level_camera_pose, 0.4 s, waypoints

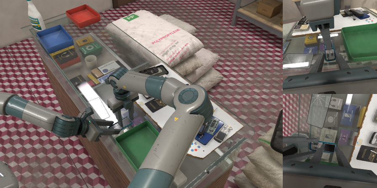R -104 917 723, 0 100 0, 80 0 60, 49. L -156 917 683, 60 66 45, 60 0 -80, 46. Camera 934, -3 72 70, 100 4 0
R474729431500600500580500560049 L461729421560566545560500420046

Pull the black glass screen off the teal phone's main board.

R474729431497600497580504560009 L461731421559567545560500420036
